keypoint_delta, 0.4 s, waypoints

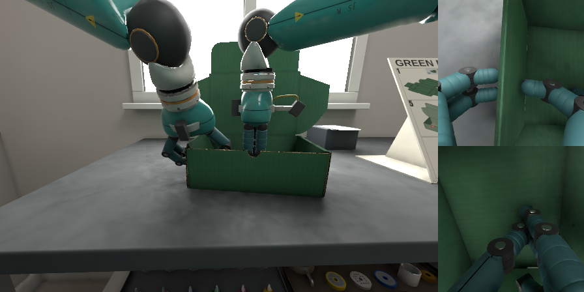R 72 121 343, 2 100 9, -20 10 -97, 0, tips 0 23 142, 12 19 157, -12 17 156. L -37 116 355, 14 83 54, 99 -7 -14, 22, tips 0 20 127, 12 -19 128, -12 -20 129. Base. Camera 152, 0 23 97, 100 0 0

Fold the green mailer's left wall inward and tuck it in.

R502513499500501503500501503t500509493i500488496m500500501 L502504502469504502507498497t500491497i500508498m500507499 B500500500
